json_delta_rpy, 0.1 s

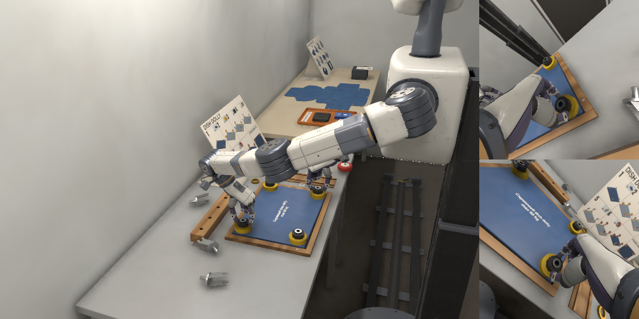R 346 -135 54, -1 0 -100, 98 18 -1, 20, tips 14 23 124, 15 70 125, 7 45 62, -10 43 56, -22 42 51. L 535 157 55, 0 -2 -100, 100 0 0, 19, tips 16 -23 124, 15 -70 125, 6 -44 63, -10 -42 56, -22 -41 51. Base. Camera 88 1219 847, 35 -83 -44, -93 -37 -4

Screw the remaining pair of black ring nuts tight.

{"right": {"position": {"x": -0.8, "y": -0.2, "z": 0.1}, "rotation": {"roll": 0.0, "pitch": 0.2, "yaw": -11.6}, "grip": 0.05}, "left": {"rotation": {"roll": -0.2, "pitch": 0.3, "yaw": -6.4}, "grip": 0.05}}
